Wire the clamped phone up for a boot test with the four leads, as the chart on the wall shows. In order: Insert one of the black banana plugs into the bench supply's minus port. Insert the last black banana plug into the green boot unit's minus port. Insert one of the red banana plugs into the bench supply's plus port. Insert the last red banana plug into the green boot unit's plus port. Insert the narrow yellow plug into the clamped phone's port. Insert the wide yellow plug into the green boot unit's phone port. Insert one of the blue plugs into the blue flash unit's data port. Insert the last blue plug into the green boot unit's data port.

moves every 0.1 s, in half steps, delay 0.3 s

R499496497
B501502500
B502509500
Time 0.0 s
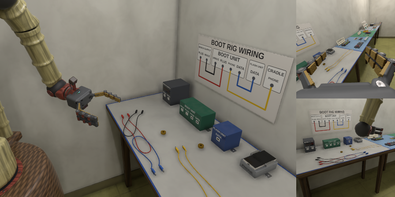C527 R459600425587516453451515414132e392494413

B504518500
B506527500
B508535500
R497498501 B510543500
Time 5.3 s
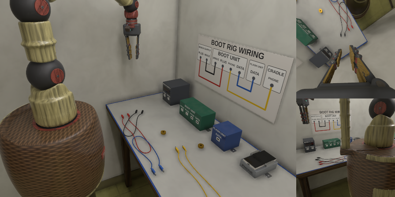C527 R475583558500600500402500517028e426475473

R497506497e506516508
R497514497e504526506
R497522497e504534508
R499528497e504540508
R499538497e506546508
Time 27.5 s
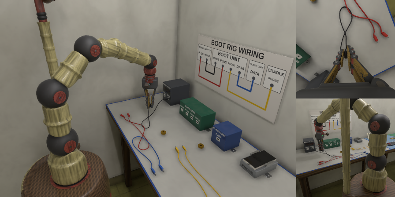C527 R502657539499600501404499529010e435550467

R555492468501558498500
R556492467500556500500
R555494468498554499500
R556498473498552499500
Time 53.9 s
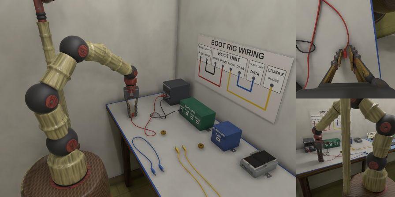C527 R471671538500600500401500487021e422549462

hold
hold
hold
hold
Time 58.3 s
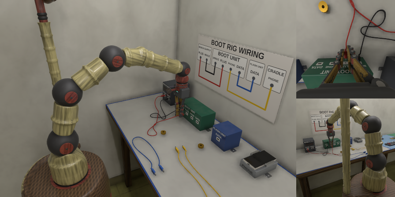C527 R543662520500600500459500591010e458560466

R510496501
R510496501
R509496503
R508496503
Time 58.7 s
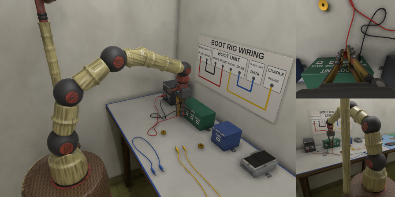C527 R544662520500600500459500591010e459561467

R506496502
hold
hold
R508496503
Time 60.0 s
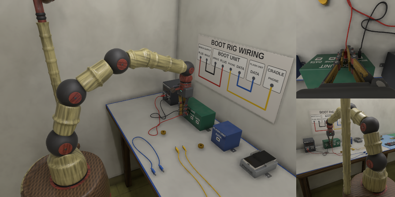C527 R548662522499600500459499591010e463564469

R506496502
R500496500501500498500
R496496499
R494496498
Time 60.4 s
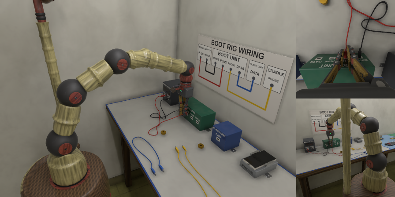C527 R548662522499600500459500591010e463564469

hold
hold
R499496497500500500516
hold
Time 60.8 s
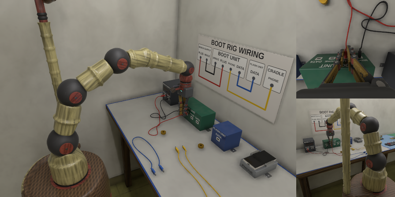C527 R548662522500600500459500591010e462563468

hold
hold
hold
R500496500
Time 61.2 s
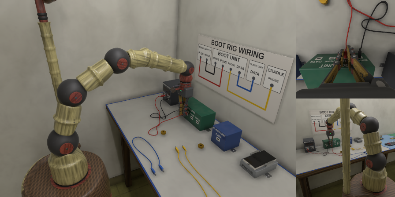C527 R548662522500600500459500591010e462563469

hold
hold
R497496497
hold
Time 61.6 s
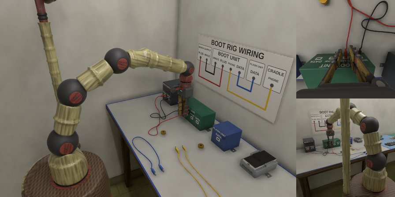C527 R549662522500600500459500591026e462563469

hold
R495488496
R491476495502500501486
R482460485502496501500
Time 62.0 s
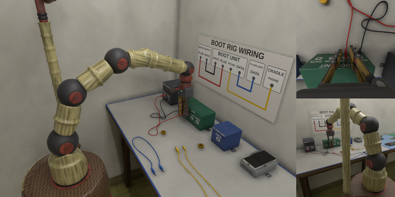C527 R548662522500600500459500591026e462563468

R475452474501490503500
R475460457502476505500
R482476443505462510500
R491492433505450515500
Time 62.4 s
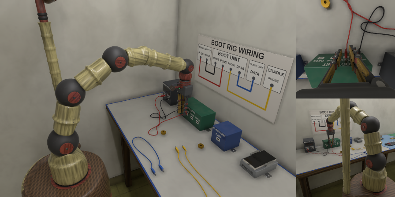C527 R546657520499600501457499590025e460561467

R498498432505444515500
R499502430505442515500
R496500427505442515500
R496500427505442515500
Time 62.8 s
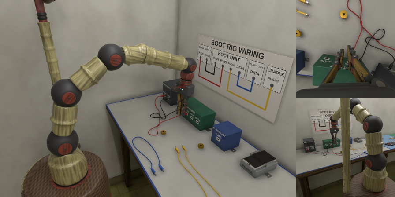C527 R544653507490599503430491571012e459557460

R497500429505442515500
R499502430505442515500
R500502428505442515500
R498502427505442515500
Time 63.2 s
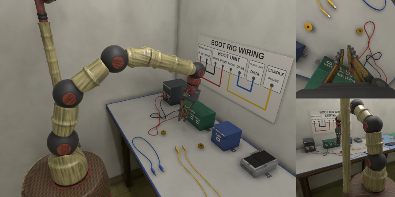C527 R543654493479598502409480536012e463558455

R498502427505444515500
R497504429506446513500
R496508433505452510500
R496518444502464507500
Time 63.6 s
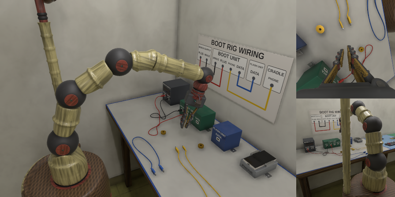C527 R543655478470595496405469497012e467560452

R496526456501478504500
R497524473
R496516486
R498504495500500500500
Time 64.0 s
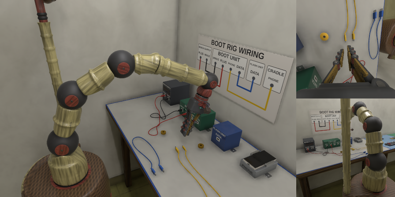C527 R543659467466594490411465471012e469561449

hold
hold
R498498499
hold
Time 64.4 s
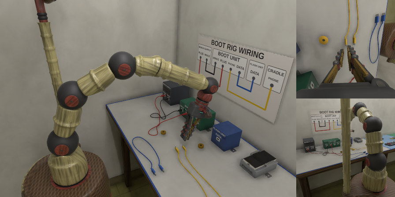C527 R543661465466593489412464470012e470562448

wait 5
R498498499
hold
hold
hold
R500500487499500502500
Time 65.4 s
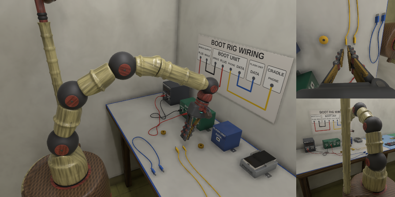C527 R543662465466593489412464470012e470562449

R502506475499500504500
R507516460498500506500
R509520455498500506500
R503522461
R497520473499500502500
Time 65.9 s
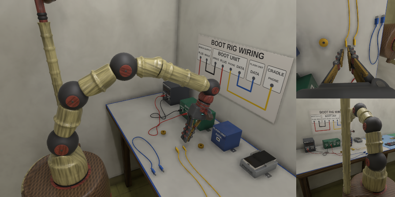C527 R544663461463592488412462471012e472564447

R492516487
R494512494
R497508497
R497506497
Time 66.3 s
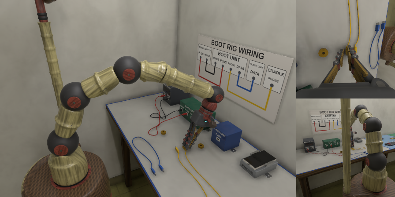C527 R544668456461591488413459471012e474566446

R497504497
Re508520501
R495504496
R491504495
R489504494
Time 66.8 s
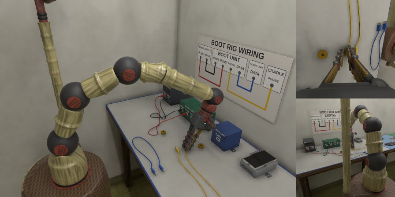C527 R544670456461591488413460471012e475566445

R487504494
R487506494
R489506494
R489506494501500492500
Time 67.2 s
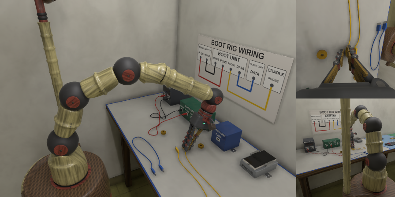C527 R543670455461591488413460471012e474566445

R487506494505500480500
R483506494507500473500
R484508492511500470500
R486508493511500468500
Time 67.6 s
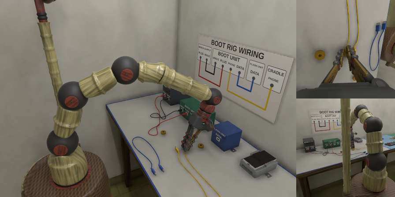C527 R542670455463592489413461471012e472565445

R485510495512500466500
R485512495508500471500
R487512495507500479493
R491512497503500491493
